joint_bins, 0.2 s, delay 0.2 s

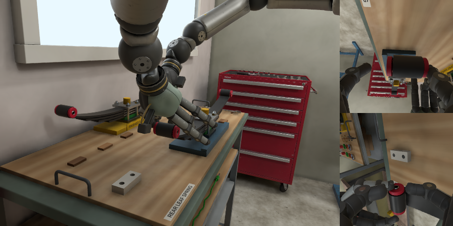R joints 99 24 -127 89 -13 24 -102, 586 46 165, 0 71 -70, -1 -70 -71, 24, tips 0 -22 129, 23 95 135, 0 20 131, -23 102 129. L joints 92 51 -111 108 -37 16 -31, 507 91 152, 0 -64 -77, 100 -1 1, 81, tips 0 54 145, 23 -98 133, 0 -45 147, -23 -102 129. Torso joints 803. Base. Camera 272 622 343, 40 -88 -26, -91 -42 5

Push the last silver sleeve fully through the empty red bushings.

128 128 128 129 128 128 128 48 128 128 128 128 128 128 128 128 128 128 128 128 128 130 128 130 128 127 128 134 128 126 128 128 128 128 128 128 128 128 128 128 128 128 128 128
